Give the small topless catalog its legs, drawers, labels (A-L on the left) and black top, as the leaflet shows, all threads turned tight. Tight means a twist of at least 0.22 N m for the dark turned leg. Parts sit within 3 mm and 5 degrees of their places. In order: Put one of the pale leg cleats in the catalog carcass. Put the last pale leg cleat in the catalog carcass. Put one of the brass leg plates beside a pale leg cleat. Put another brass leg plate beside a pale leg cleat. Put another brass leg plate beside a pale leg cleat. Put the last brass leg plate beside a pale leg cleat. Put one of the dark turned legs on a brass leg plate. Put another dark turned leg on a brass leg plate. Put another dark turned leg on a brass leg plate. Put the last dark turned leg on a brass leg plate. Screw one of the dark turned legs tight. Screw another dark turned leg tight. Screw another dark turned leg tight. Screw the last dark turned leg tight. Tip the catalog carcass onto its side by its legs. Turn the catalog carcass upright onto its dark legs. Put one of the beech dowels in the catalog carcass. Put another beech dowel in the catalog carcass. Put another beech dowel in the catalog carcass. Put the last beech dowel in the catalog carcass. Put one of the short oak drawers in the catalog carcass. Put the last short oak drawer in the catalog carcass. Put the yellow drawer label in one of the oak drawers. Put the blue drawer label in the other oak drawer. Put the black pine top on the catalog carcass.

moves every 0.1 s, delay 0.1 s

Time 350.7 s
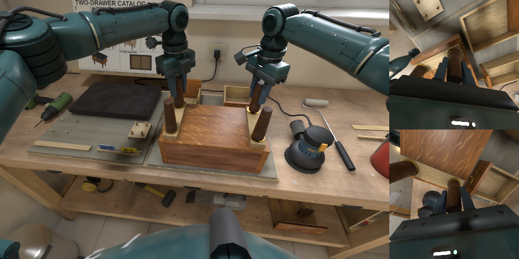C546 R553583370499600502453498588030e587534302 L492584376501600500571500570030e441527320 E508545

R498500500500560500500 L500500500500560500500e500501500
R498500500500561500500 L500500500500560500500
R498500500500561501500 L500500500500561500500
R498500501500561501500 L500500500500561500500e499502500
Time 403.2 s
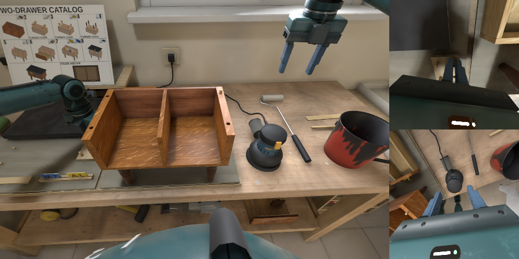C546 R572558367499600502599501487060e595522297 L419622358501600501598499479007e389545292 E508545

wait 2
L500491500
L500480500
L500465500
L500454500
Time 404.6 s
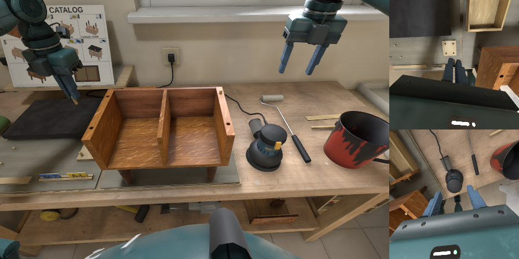C546 R572559367499600501599501487060e595522297 L420572358501600501598500479007e387531290 E508545

L523473493
L530478491
L538484489
L544488487e513490512
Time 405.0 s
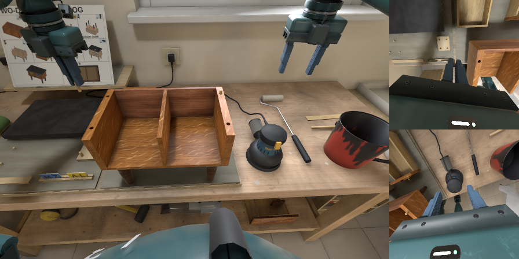C546 R572559367499600501599501487060e595522297 L431561354500600501598500479007e390527293 E508545

L550492485e516489514
L552495484499500500500
L553498484
L553499484
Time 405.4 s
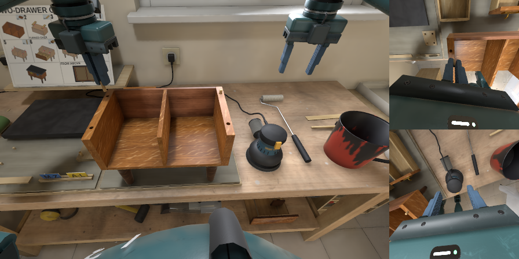C546 R572558367499600501599501487060e595522297 L452557348500600500598500479007e397523299 E508545

L553498484500500500500
L554497483e530490518
L554498483e532489517
L554498484e536490517
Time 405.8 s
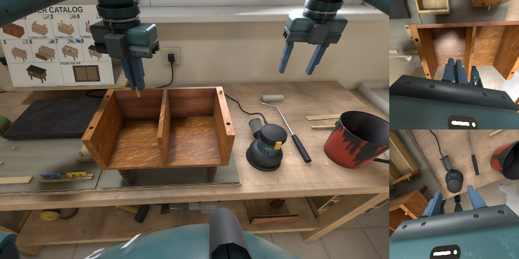C546 R572558367499600501599501487060e595522297 L475557341500600500598500479007e408520307 E508545

L553498484e540491516
L553497484e542492514
L553497484e543492511
L553497484e545492509
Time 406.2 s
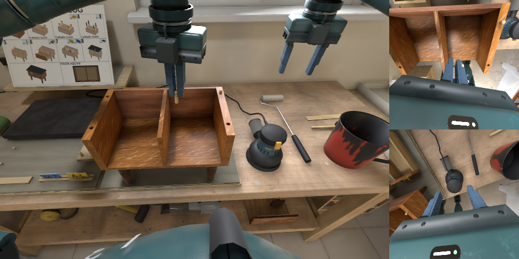C546 R572559367499600501599501487060e595522297 L498556334500600499598500479007e425517314 E508545

L552499484e546493506
L549501485e544496504
L537510489499500500500e535502503
L525517493e521505502
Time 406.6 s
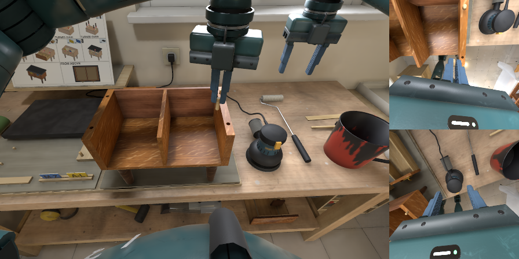C546 R572559367499600501599501487060e595522297 L519556327500600499598500478007e444514317 E508545

L512516497e509507502
L503510499e501504501
L500505500e499503501
hold
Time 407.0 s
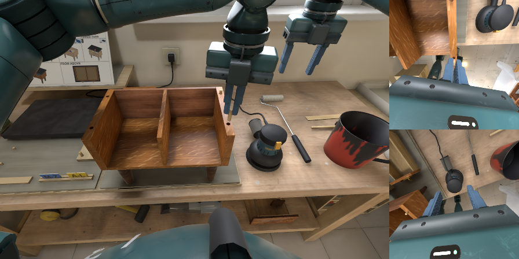C546 R572559367499600501599501487060e595522297 L524562326500600498598499479007e450516318 E508545

hold
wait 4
L500502500
L500504500
L500505500
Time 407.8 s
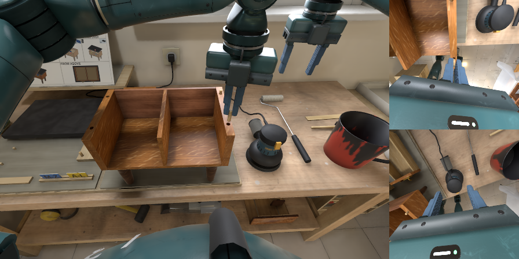C546 R572559367499600501599501487060e595522297 L524562326500600498598499479007e450516318 E508545

L500505500
L500506500
L500506500
L500506500
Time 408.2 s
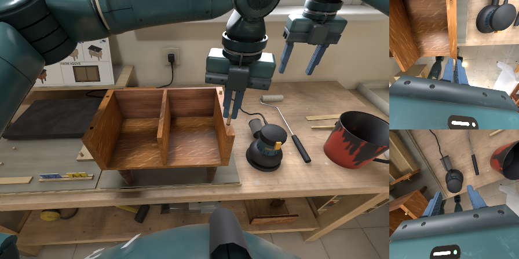C546 R572559367499600502599501487060e595522297 L524564326500600498598499479007e450518318 E508545

L500505500
hold
hold
hold
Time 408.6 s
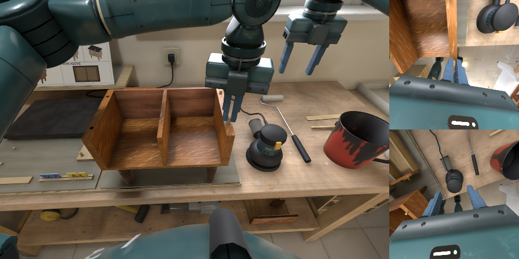C546 R572559367499600502599501487060e595522297 L524566326500600498598499479007e450519319 E508545

L500503500
L500506500
L500506500
L500504500
hold
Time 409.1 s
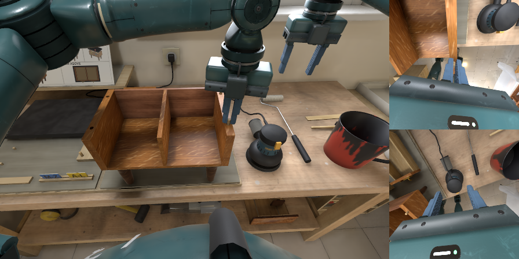C546 R572559367499600502599501487060e595522297 L524568326500600498598499478007e449519319 E508545

hold
hold
L500500500499500500513
hold
hold
